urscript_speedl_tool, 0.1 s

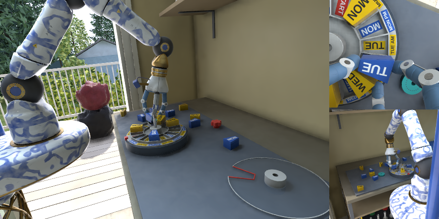R -68 229 721, -25 97 -1, -10 -1 99, 44, tips 0 -44 148, 19 8 149, -25 3 151. Base. Camera 318, -3 29 96, 100 10 0

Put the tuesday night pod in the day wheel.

speedl(in_tool([-0.014, -0.009, -0.002, -0.09, -0.17, 0.38]), a=5)
rq_move(183)
set_thumb([0.000, 0.000, 0.000])
set_index([0.000, 0.000, 0.000])
set_middle([0.000, 0.000, 0.000])
set_base([0.000, 0.000, 0.00])
